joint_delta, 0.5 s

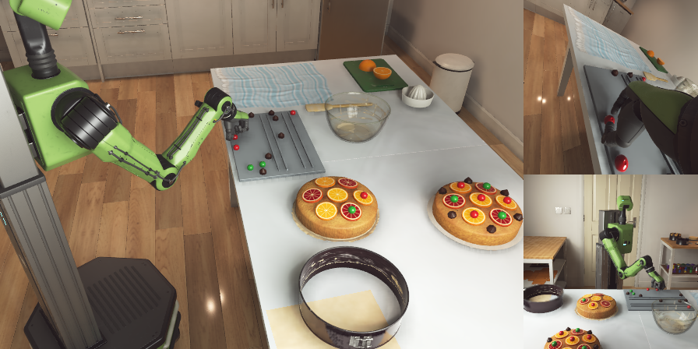R joints 29 -10 103 -97 -15, 585 -72 15, 0 0 -100, 96 29 0, 8, tips 18 31 107, 18 64 108, 6 43 74, -10 40 66. Torso joints 537. Base. Camera -259 -1182 907, 52 60 -61, 75 -66 0

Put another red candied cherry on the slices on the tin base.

R494500497509499499t500501499i500499500m500500501r499500500 B500500500
